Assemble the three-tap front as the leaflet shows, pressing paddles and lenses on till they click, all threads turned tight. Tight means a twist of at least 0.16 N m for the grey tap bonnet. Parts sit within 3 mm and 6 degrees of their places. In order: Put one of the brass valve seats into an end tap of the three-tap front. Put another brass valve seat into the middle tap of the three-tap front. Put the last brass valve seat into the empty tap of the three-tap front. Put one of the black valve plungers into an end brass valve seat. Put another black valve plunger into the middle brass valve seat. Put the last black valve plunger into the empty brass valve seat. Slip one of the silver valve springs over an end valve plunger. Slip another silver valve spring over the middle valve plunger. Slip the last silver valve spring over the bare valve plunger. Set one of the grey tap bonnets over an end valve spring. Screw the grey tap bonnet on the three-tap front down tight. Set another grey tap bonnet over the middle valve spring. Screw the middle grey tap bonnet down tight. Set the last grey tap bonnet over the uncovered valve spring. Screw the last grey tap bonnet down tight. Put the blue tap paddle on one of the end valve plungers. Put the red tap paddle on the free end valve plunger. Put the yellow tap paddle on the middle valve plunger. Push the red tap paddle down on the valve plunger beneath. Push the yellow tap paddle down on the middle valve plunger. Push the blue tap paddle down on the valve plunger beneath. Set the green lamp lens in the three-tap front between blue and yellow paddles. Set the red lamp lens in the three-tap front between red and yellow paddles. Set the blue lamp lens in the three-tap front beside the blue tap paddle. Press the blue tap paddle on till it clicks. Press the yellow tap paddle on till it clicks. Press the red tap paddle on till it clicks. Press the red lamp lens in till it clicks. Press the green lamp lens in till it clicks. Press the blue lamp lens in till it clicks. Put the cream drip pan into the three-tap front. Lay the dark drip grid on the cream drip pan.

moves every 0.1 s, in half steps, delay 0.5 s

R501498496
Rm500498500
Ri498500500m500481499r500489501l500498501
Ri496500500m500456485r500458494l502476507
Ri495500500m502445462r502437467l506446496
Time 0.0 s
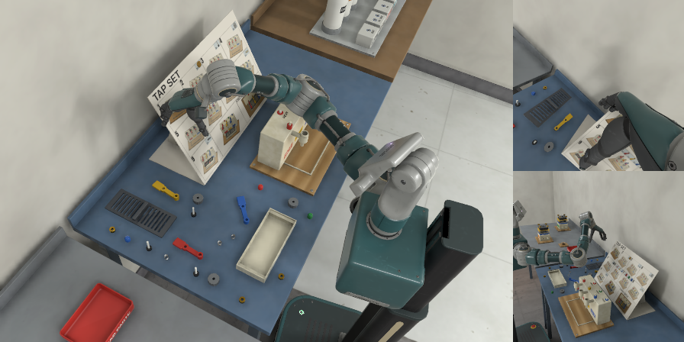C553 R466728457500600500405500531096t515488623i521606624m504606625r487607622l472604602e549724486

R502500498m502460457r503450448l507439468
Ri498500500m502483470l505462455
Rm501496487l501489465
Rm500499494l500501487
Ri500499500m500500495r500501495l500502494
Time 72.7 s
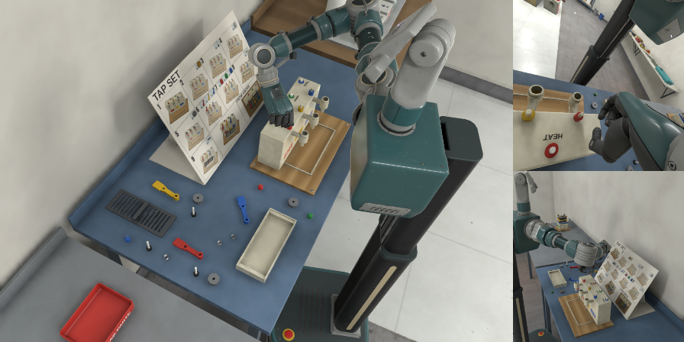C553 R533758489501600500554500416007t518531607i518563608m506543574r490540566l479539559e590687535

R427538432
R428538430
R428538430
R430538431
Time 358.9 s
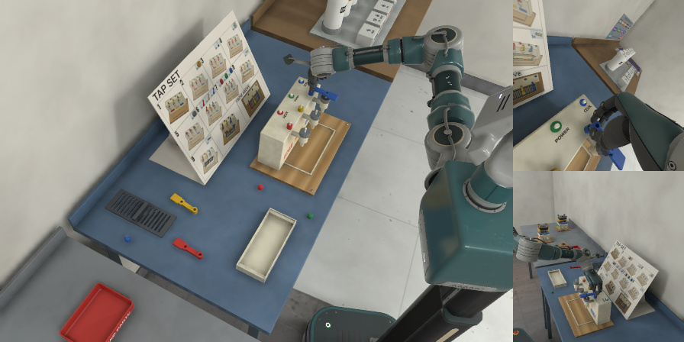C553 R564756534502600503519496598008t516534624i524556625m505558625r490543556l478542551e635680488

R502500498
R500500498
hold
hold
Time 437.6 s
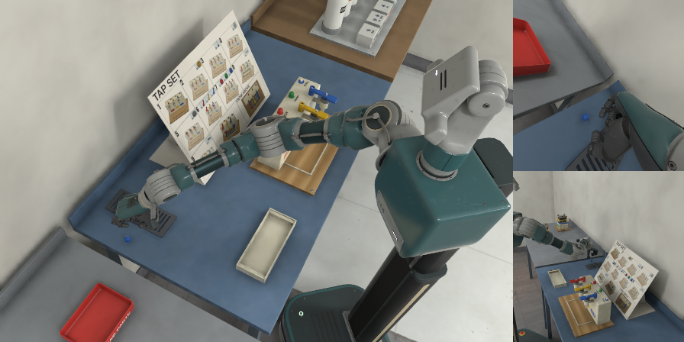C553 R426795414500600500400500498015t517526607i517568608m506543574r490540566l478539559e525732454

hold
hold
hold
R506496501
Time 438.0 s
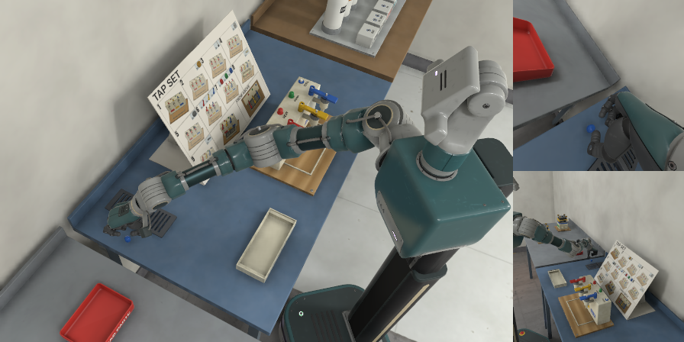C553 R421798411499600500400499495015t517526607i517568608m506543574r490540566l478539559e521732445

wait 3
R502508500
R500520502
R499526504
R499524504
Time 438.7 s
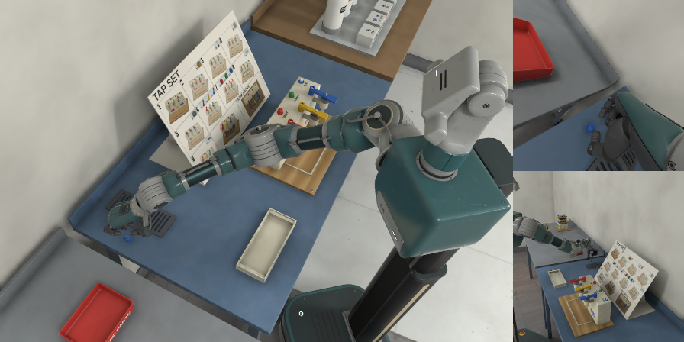C553 R422798412499600500400499496015t517526607i517568608m506543574r490540566l478539559e521732446

R502522502
R502522498
R502520498
R502514498
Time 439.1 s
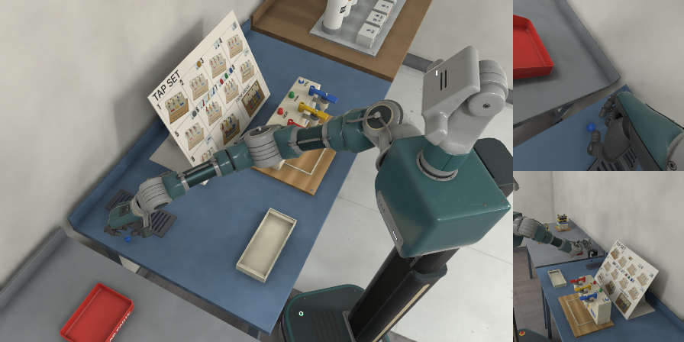C553 R422800412499600500400499496015t517526607i517568608m506543574r490540566l478539559e521732444

hold
R504500499
hold
Rt500505500i500495500
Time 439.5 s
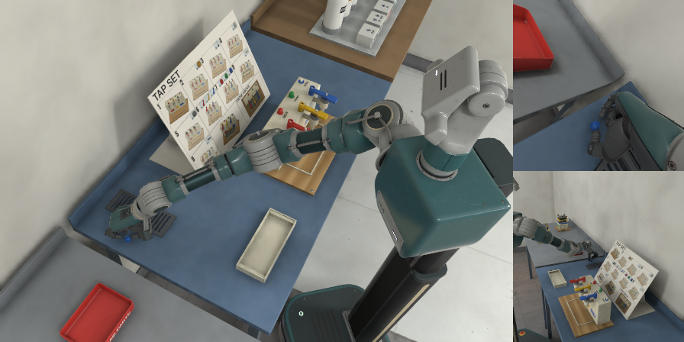C553 R421806413499600500400499496015t517526607i517568608m506543574r490540566l478539559e521733441

hold
Ri500495500
Rt500502500i501495500
Ri501495500
Rt500502500i501495500
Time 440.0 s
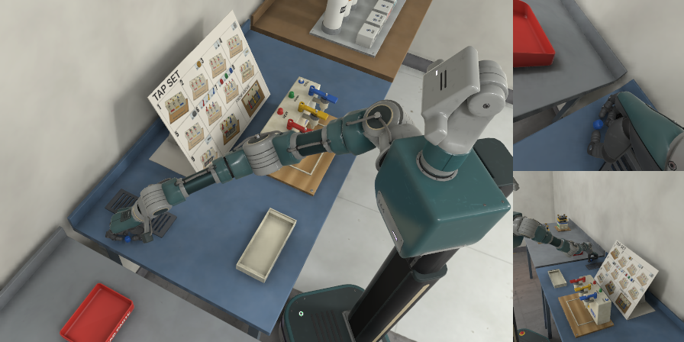C553 R421808413499600500400499496015t517526607i517568608m506543574r490540566l478539559e521734440

Rt500499499i500499499
Rt500502498i500498498m500500498r500500498l501500499
Ri500497498m500500497r500500497l501500497
Rt501504499i501496499m500500497r500500497
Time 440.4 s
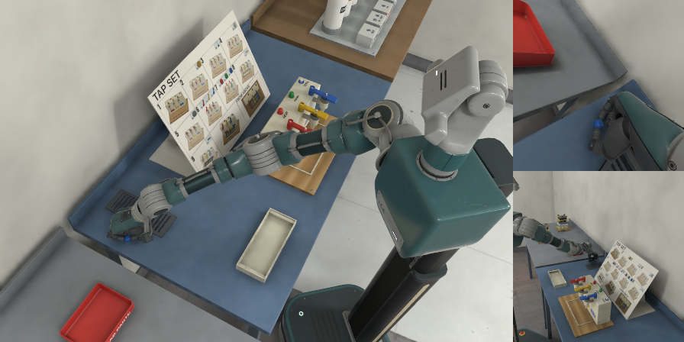C553 R421808413499600500400499496006t517531607i518561608m506543574r490540566l478539559e521734440

Rm500500497r500500497l500500497
Rm500500497r500500497
Rt500503498i500496498m500500497r500500497l500500498
R504492501m500500497r500500497l500501498
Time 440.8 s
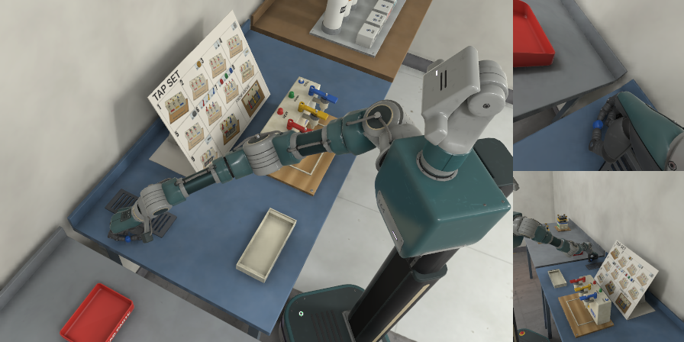C553 R421808413499600500400499496006t517530606i518560608m506543573r490540566l479539559e521734440

R508482502
R517464506t500502499i501495498m500501497r500501498l500501498
R528446512e515492561
R540430521500502500500
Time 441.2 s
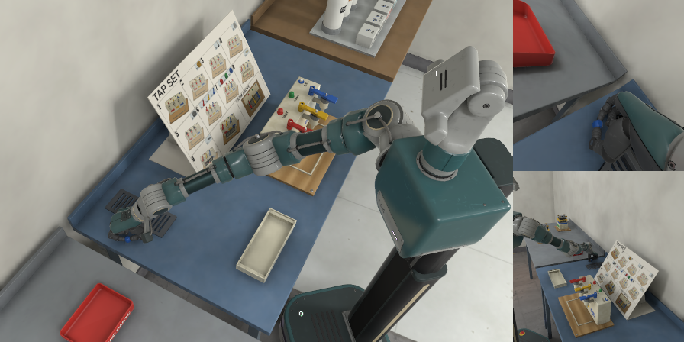C553 R421808413499600500400499496004t518532606i519559608m507543569r490540561l479539555e521734440

R553418528r499501499l500501500
R559410530
R560406532498502498500
R562408533
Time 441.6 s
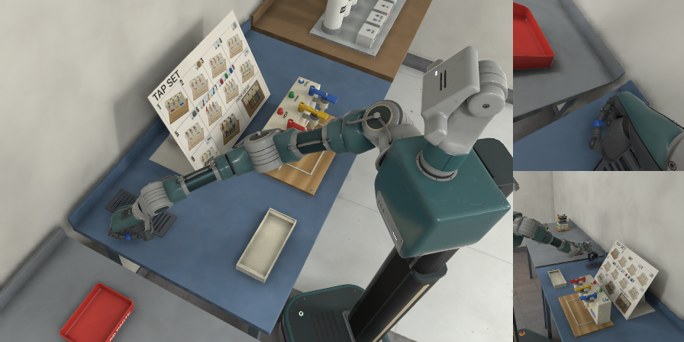C553 R423803414499600500400499496004t518533606i518560608m507544565r490540559l478541553e523733448

R562408533500502498500
R564410533500502500500e532454569
R562410535500502500500e534448567
R564410535500502498500e535446561
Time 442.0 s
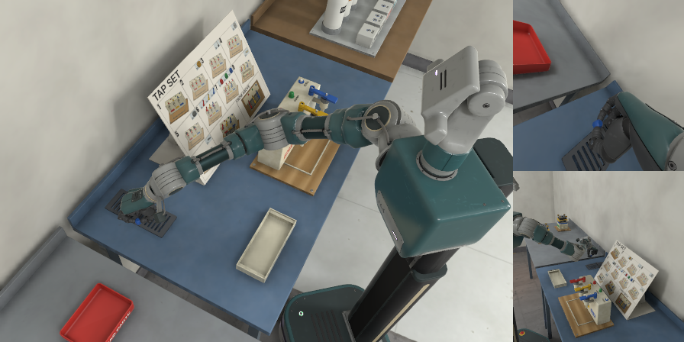C553 R432788419499600500400499497005t518532606i518560608m507544564r490541558l478541552e529731462

R564410535e537444555
R558416532500502498500e534444549
R551428528
R539442519
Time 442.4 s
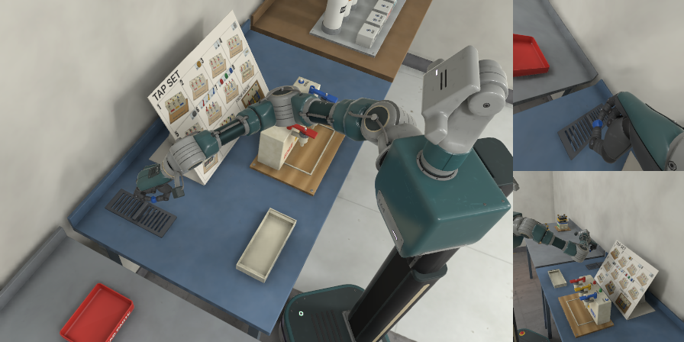C553 R445769426499600500400499498005t518532606i518560608m507544564r490541558l478542552e536723478

R528462512
R515478505
R508490502
hold
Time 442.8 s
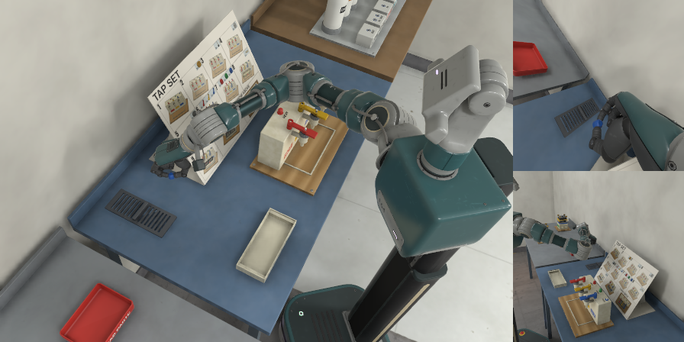C553 R459749434499600500400499500005t518532606i518560608m507544564r490541558l478542552e546708492

hold
hold
B501499497
B503496488
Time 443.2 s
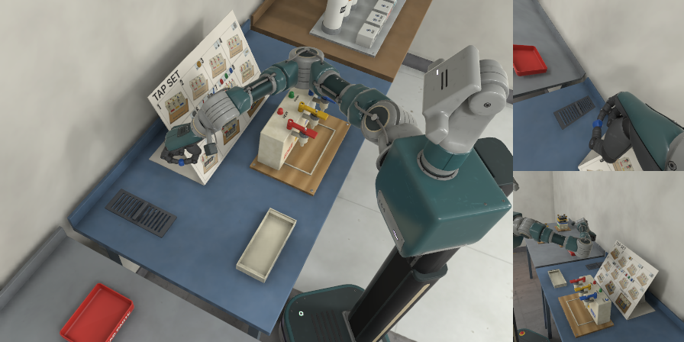C553 R464742437499600500400499500005t518532606i518560608m507544564r490541558l478542552e548704494

B506491476
B509485463
B512480451
B514476441
R502500498 B516473433
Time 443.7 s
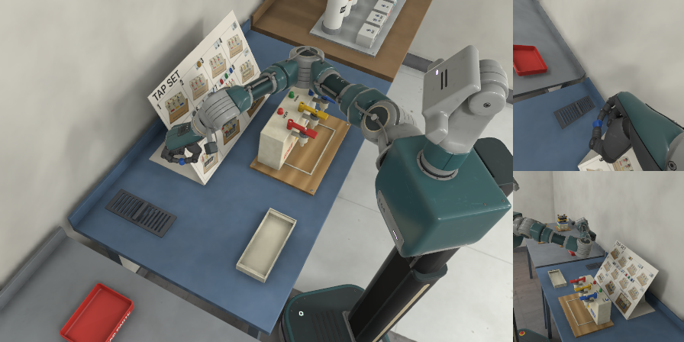C553 R464742438499600500400499500005t518532606i518560608m507544564r490541558l478542552e549704496

Rt499502499i501494497r500501500 B518471428
B518470424
B518469422
B518469421
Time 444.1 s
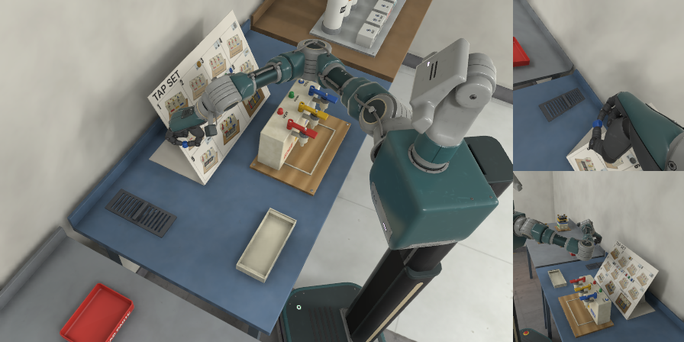C553 R466742461500600500401500512005t518532606i518560608m507544564r490541558l478542552e559704510

B518470424
B517471429
B515474436
B513478443
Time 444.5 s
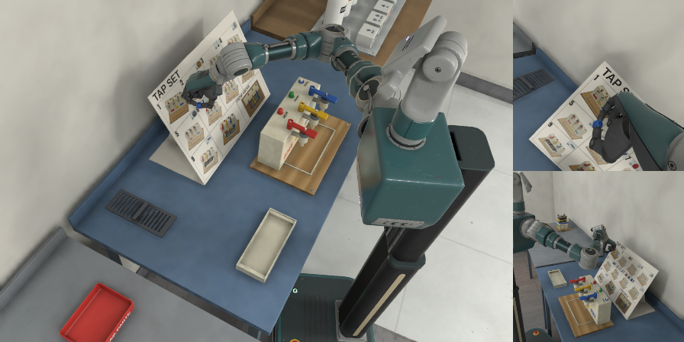C553 R476742501500600500406500533005t518532607i518559608m507544564r490542558l478542552e578704529

B511482453
B509486465
B506491478
B502497491
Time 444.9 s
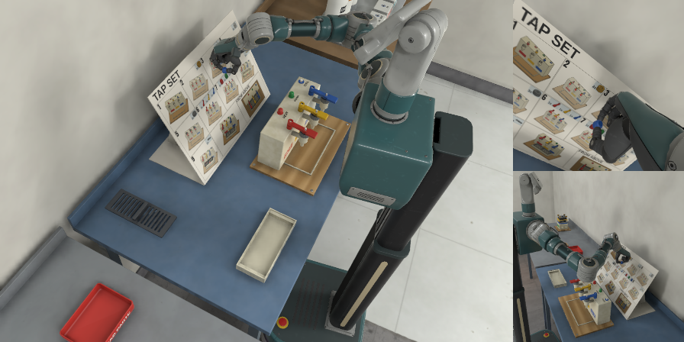C553 R495742539500600500415500553005t517532607i518559608m507544564r490542558l478542552e600704544

hold
hold
hold
hold
